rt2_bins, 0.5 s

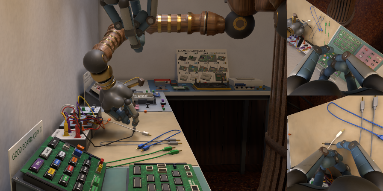R 555 -55 56, -42 -34 -84, 66 52 -54, 0, tips 0 20 148, 20 0 179, 0 -24 107, -20 0 179. L 542 365 365, -23 -29 -93, -95 25 15, 0, tips 0 -20 148, 20 0 179, 0 24 107, -20 0 179. Base. Camera 581 1174 383, -6 -98 -18, -100 6 0

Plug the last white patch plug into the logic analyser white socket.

0 121 122 132 131 124 59 255 128 128 130 128 128 128 128 128 128 128 128 128 128 128 128 128 128 128 255 128 128 129 128 128 128 128 128 128 128 128 128 128 128 128
